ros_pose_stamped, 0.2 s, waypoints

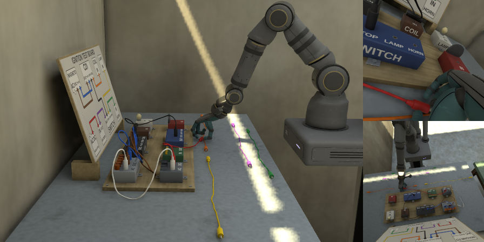R 473 -133 4, 11 15 -98, 81 -59 0, 13, tips 15 21 90, 14 58 92, 5 36 62. Base. Camera 536 1353 470, 1 -97 -26, -100 -1 1
pose: {position: {x: 0.4731, y: -0.1333, z: 0.0045}, orientation: {x: -0.887, y: -0.453, z: -0.086, w: 0.042}}
gripper: {position: 0.0132}
thumb: {thumb_x: 0.0146, thumb_y: 0.0212, thumb_z: 0.0901}
index: {index_x: 0.0141, index_y: 0.0576, index_z: 0.0917}
middle: {middle_x: 0.0053, middle_y: 0.0364, middle_z: 0.0620}
base: {forward: 0.0000, left: 0.0000, turn_left: 0.000}

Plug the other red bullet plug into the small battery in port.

pose: {position: {x: 0.4737, y: -0.1332, z: 0.0001}, orientation: {x: -0.885, y: -0.455, z: -0.087, w: 0.044}}
gripper: {position: 0.0134}
thumb: {thumb_x: 0.0142, thumb_y: 0.0203, thumb_z: 0.0904}
index: {index_x: 0.0140, index_y: 0.0581, index_z: 0.0916}
middle: {middle_x: 0.0053, middle_y: 0.0366, middle_z: 0.0615}
